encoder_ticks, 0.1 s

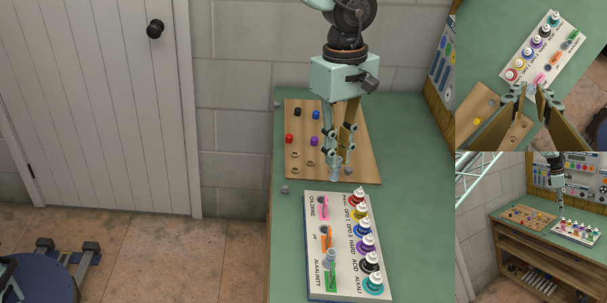R joints -8 60 62 -11 54 73, 1057 98 192, 9 -14 -99, -86 -51 -1, 21. Torso joints 221. Camera 887 -667 821, -9 76 -64, 99 11 0
1954,2729,2755,1927,2668,2884,21,221

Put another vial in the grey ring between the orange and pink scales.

1984,2726,2788,1919,2638,2863,17,221
